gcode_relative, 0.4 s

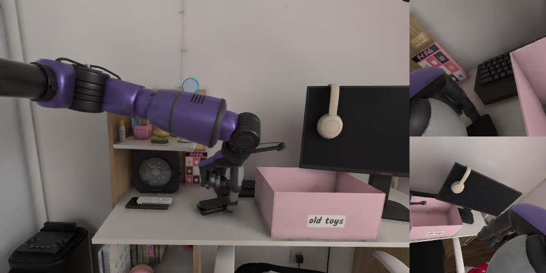R 607 -22 1309, 0 0 -100, 100 0 0, 168, tips 26 -19 216, 37 182 218, 7 183 219, -22 184 213, -49 181 180. L 888 427 777, 0 2 -100, -38 -93 -2, 29, tips 26 -44 218, 27 -124 219, 11 -75 114, -17 -71 102, -37 -71 92. Camera 325 -32 1164, 69 70 -18, 72 -70 1

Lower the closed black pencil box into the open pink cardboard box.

T2 G91 G1 X-1.5 Y-20.8 Z33.4 A0.0 B0.0 C0.0 S15.4
T2 M100 (middle) -1.1 -4.0 -3.0
T2 M100 (ring) 0.3 -2.8 -2.8
T2 M100 (little) -0.9 -2.2 -1.8
